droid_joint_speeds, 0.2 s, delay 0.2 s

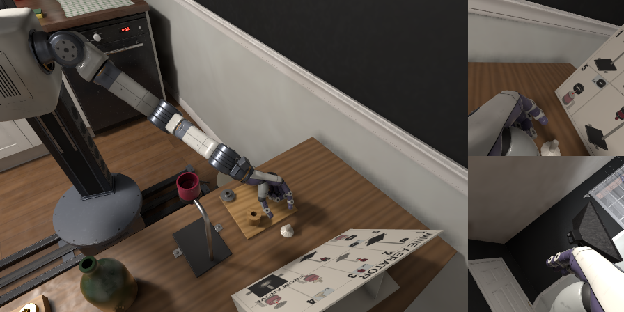R joints 83 17 -50 125 11 -70 130, 470 90 611, 35 94 5, 84 -33 43, 96, tips 15 -12 123, 21 106 124, 4 106 125, -13 107 122, -28 104 102. L joints 22 42 11 67 -2 -50 103, 610 723 92, 76 13 -63, 16 -99 -1, 34, tips 15 -13 124, 15 -80 125, 7 -44 75, -10 -40 66, -21 -39 59. Torso joints 646. Camera 962 462 780, -64 21 -74, 29 96 2

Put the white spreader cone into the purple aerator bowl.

[0.00, 0.00, 0.00, 0.00, 0.00, 0.00, 0.00, 0.00, 0.000, 0.000, 0.000, 0.000, 0.000, 0.000, 0.000, 0.000, 0.000, 0.000, 0.000, 0.000, 0.000, 0.000, 0.000, 0.02, 0.00, 0.00, -0.05, 0.00, 0.04, 0.00, 0.69, 0.000, -0.030, 0.000, 0.000, 0.030, 0.000, 0.000, 0.000, 0.000, 0.000, 0.000, 0.000, 0.000, 0.000, 0.000, 0.000]
